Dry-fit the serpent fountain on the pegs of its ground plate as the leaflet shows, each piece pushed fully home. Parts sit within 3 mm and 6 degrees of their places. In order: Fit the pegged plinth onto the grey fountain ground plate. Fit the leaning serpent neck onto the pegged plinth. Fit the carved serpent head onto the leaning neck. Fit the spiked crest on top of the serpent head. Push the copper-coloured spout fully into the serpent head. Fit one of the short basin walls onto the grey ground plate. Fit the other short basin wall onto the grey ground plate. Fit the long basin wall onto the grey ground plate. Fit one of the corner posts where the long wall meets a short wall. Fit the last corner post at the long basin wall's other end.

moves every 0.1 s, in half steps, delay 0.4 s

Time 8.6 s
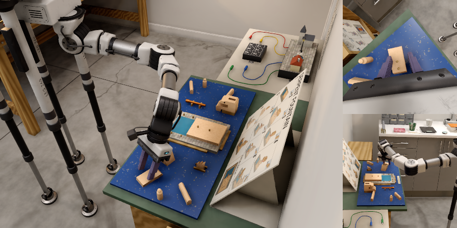C541 R471693405466590472439502579042e485651511

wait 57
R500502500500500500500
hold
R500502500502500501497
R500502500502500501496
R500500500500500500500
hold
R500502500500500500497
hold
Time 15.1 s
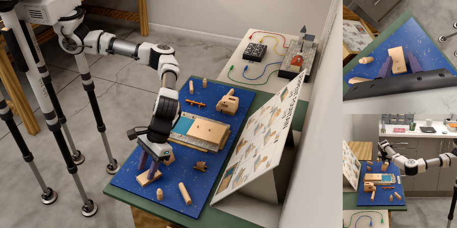C541 R471693405466590472439502579041e485650511

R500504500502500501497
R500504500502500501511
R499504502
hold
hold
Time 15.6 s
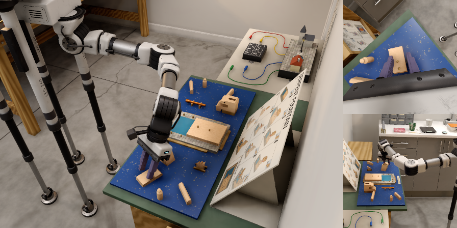C541 R472693404467590471439503579032e485650511

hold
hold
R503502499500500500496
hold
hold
